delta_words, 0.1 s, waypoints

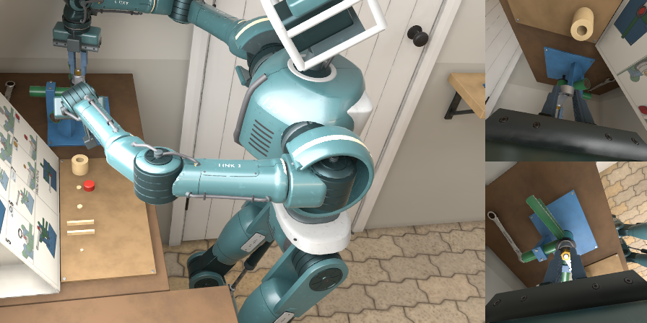R -296 877 1327, 0 100 1, 100 0 -2, 16. L -258 893 1158, -16 70 69, -97 1 -23, 27. Base. Camera 1040, 10 64 76, 99 -16 0

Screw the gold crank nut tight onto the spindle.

R right 1 up 1 cw 2 close 16 L right 1 tipaway 0 close 3 B501501500
